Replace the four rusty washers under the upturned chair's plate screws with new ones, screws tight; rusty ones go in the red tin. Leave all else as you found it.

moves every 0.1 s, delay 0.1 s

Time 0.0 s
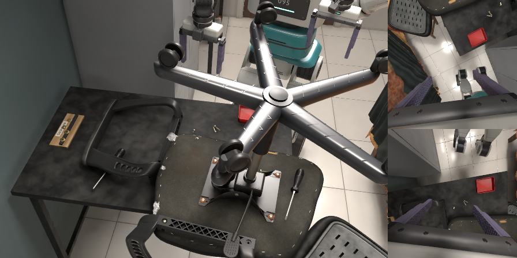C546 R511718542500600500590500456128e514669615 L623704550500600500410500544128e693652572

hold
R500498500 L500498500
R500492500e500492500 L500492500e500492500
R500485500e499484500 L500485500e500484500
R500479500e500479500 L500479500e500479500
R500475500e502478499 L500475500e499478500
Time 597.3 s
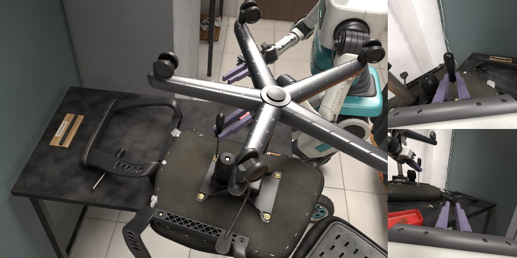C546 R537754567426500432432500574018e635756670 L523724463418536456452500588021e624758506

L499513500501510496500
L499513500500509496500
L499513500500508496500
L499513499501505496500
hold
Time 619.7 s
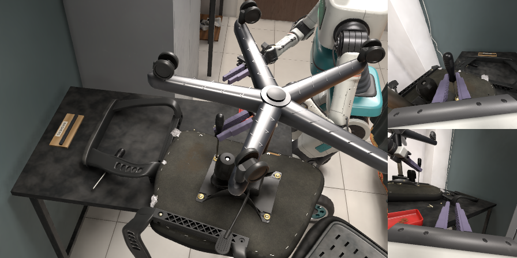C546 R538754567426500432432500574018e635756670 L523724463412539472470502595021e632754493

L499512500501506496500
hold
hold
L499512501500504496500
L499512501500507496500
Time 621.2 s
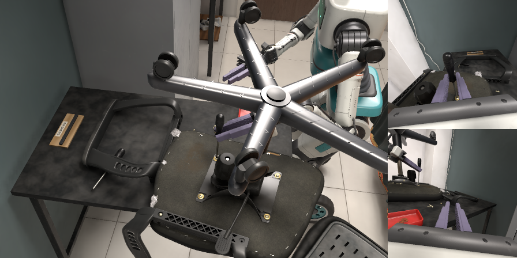C546 R538754567426500432432500574018e635756670 L523724463409539489489502599022e635751489

hold
L500506500
L500494500
L503487504498502500500
L509485510494500506500
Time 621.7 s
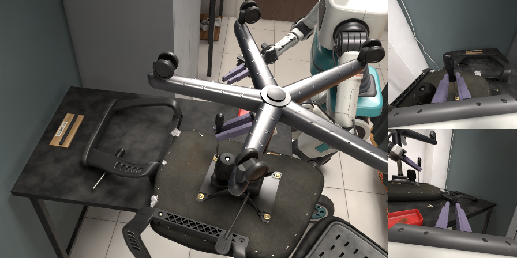C546 R537754567426500432432500574018e635756670 L523722464409541491491503600021e634749486

L518490511492500511500
L526492507492501514500
L534492500495502514500
L542493492499501511500
L546494486502500507500
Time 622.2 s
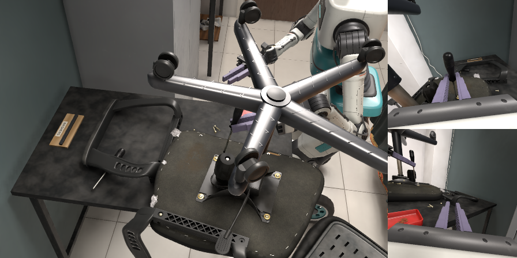C546 R537754567426500432432500574018e635756670 L540717466403519488490512599021e653755502

L546495483504499503500
L546497481505498499500e527492508
L546501479505497495500
L544506477505495491500
L541511475505494488500
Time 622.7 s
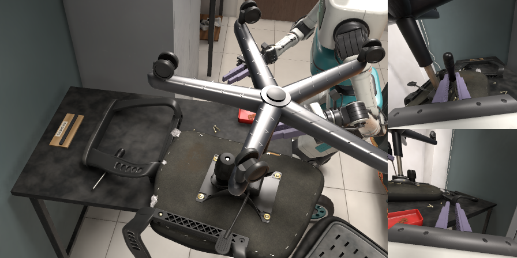C546 R537754567426500432432500574018e635756670 L563716456404522485486505599021e667752506

L533513477504494488500
L522512483502495489500
L511508490501497493500
L504504495501499497500
hold
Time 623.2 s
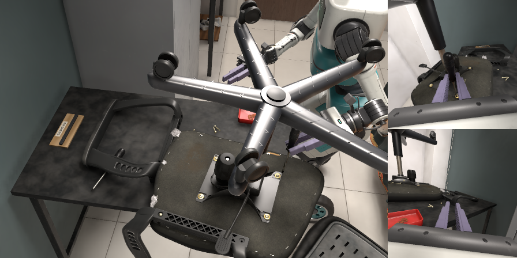C546 R537754567426500432432500574018e635756670 L576722447410540479479503598021e677744502

hold
hold
L495501501501499497500
L491502500502499494500
L492502500
L494502499
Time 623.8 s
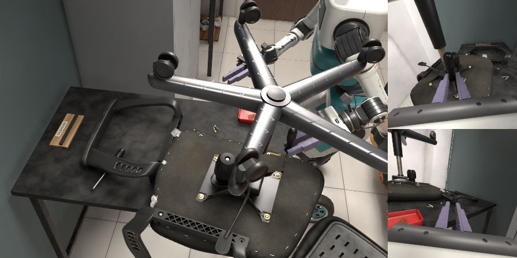C546 R537754567426500432432500574018e635756670 L574722447413544479478502598021e676742498

L495503499
L495503499
L496503499
L496502499
L499503500
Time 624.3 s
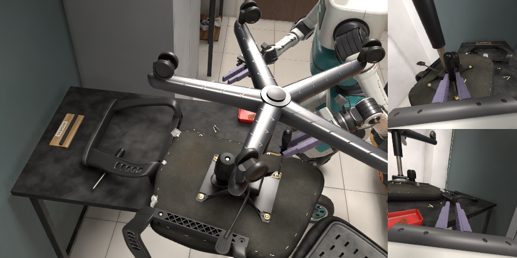C546 R537754567426500432432500574018e635756670 L571724447413545479478502598021e675742496

L501504500
hold
hold
hold
L500505500500499499500
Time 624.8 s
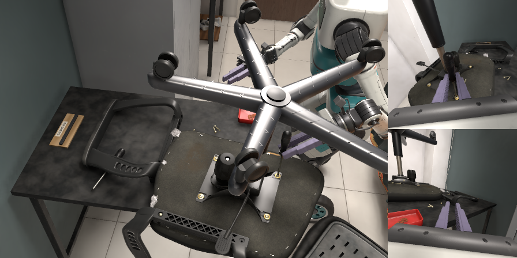C546 R537754567426500432432500574018e635756670 L571724447413544479478502598021e675743497

L500509500501499498500
L500510500501503497500
L500510500502511497500
L500510500502516497500
L500509500501518497500
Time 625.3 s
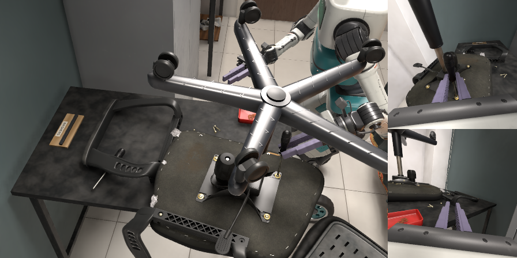C546 R538754567426500432432500574018e635756670 L571724447411544488488502599021e675742495

L500509500500518497500
L500509500500518497500
L500509500499518497500
L501510501499518497500
L501509501499518497500
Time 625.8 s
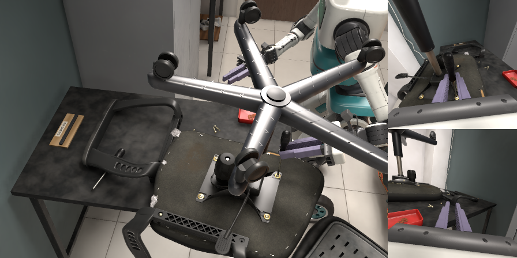C546 R537754567426500432432500574018e635756670 L571725448413544520523502597021e670735483

L501509500499519497500
L501510500499518497500
L501509500499514497500
L501509500498511497500
L501509500498511498500
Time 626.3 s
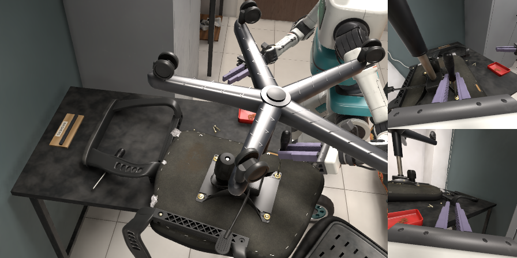C546 R537754567426500432432500574018e635756670 L571725448420545541546501589021e664730475

L501509500498510498500
L501509500
hold
hold
hold
